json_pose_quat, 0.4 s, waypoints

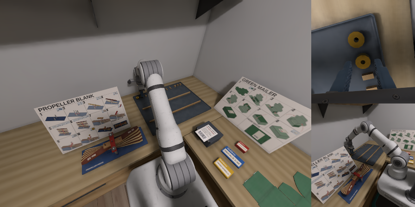R 716 -58 43, -1 0 -100, 99 -12 -1, 38. Base. Camera -2 117 660, 64 -28 -71, -40 -92 0
{"arm": {"position": [0.716, -0.058, 0.043], "rotation": [0.003, -0.750, -0.662, 0.002], "gripper": 0.038}, "base": [0.000, 0.000, 0.000]}

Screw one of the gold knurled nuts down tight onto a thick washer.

{"arm": {"position": [0.716, -0.058, 0.019], "rotation": [0.001, -0.751, -0.661, 0.002]}}
